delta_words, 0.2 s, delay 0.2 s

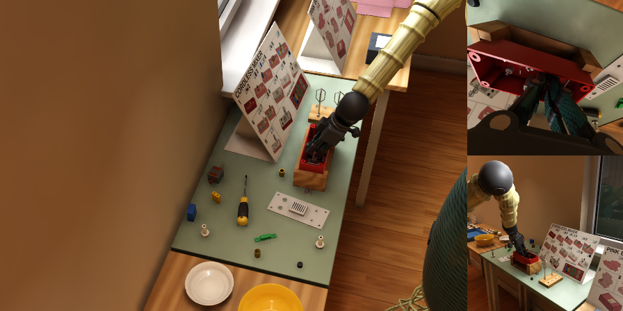R 216 1287 1182, -39 91 12, -29 1 -96, 11. Base. Camera 1393, -3 74 67, 100 4 0

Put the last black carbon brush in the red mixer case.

R down 3 near 3 tipaway 0 close 5 B500500500
